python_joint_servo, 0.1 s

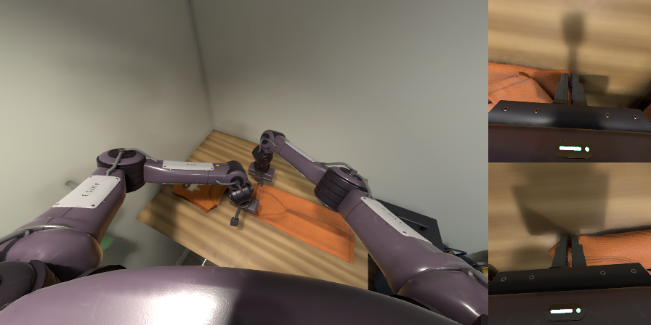R joints 60 0 -71 36 -76 -34 -42, 548 -39 455, -2 -5 -100, -34 -94 5, 6. L joints 66 22 -102 93 -61 -28 136, 407 20 456, 12 -10 -99, 34 94 -6, 4. Torso joints 850. Base. Head 5 52. Camera 130 8 1154, 61 5 -79, 9 -100 0
right.servo_j([1.052, -0.003, -1.239, 0.625, -1.333, -0.587, -0.737])
right.gripper.move(0.006)
left.servo_j([1.147, 0.386, -1.777, 1.630, -1.065, -0.485, 2.369])
left.gripper.move(0.004)
torso.move(0.850)
base.move(0.000, 0.000, 0.000)
head.move(0.088, 0.907)

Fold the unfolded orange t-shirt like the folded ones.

right.servo_j([1.103, -0.002, -1.404, 0.633, -1.309, -0.431, -0.670])
right.gripper.move(0.007)
left.servo_j([1.143, 0.382, -1.780, 1.622, -1.062, -0.484, 2.366])
left.gripper.move(0.000)
head.move(0.090, 0.907)
